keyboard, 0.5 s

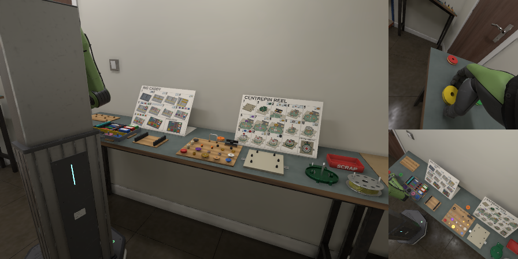R -782 440 1260, 0 100 0, -62 0 78, 59, tips 14 9 124, 24 83 125, 6 84 126, -10 40 66. Base. Camera 455, 1 32 95, 100 -3 0

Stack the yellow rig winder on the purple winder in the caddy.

> x14 thumb 1 7 0 index 0 -8 0 middle 0 -10 0
